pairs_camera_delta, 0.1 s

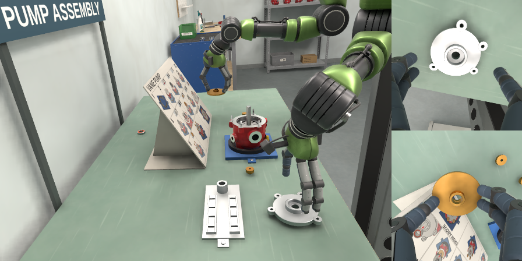R 82 -173 1183, 8 90 42, 91 11 -41, 55, tips 0 -34 145, 12 38 147, -12 38 147. L 224 123 642, 9 90 42, -11 -41 91, 112, tips 0 65 145, 12 -64 146, -12 -64 147. Base. Camera 1319, -9 -91 -41

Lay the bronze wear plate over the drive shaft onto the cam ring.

R: position x=+21 y=+3 z=-79 rotation rx=-1.7 ry=-9.9 rz=-4.5 grip=-15 thumb thumb_x=+0 thumb_y=+32 thumb_z=-11 index index_x=+0 index_y=-27 index_z=-7 middle middle_x=+0 middle_y=-27 middle_z=-6 | L: position x=+0 y=+0 z=+0 rotation rx=+0.1 ry=+0.0 rz=+0.0 thumb thumb_x=+0 thumb_y=+0 thumb_z=+0 index index_x=+0 index_y=+0 index_z=+0 middle middle_x=+0 middle_y=+0 middle_z=+0 | base forward=+0 left=+0 turn_left=+0.0
